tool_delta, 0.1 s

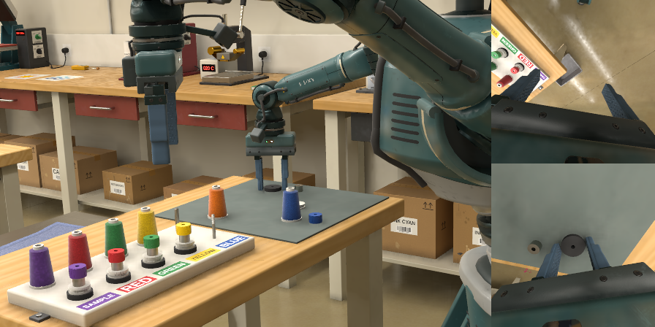R 40 466 1828, 0 100 -1, -99 0 14, 45. L -111 199 1013, 0 100 0, 0 0 -100, 110. Base. Camera 479, -1 22 98, 100 5 0

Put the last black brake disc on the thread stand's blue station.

R500500500500500500483 L500500500
